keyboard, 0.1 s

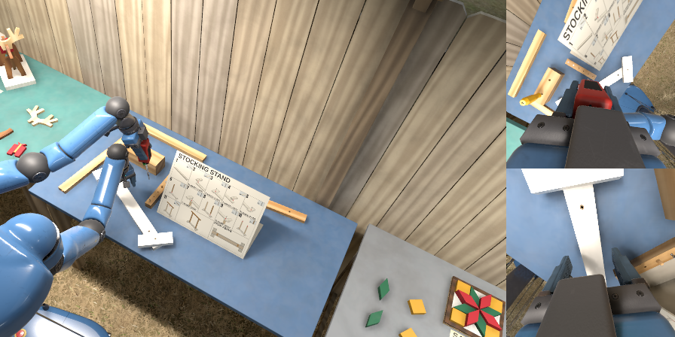R -330 1476 1031, 0 100 1, 79 0 61, 77. L -223 1200 1009, 34 94 2, -11 6 -99, 46. Base. Camera 1544, 12 77 63, 99 -15 0

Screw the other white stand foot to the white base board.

R> d2 e1 L> a10 r9 w24 i2 q2 l3 x10
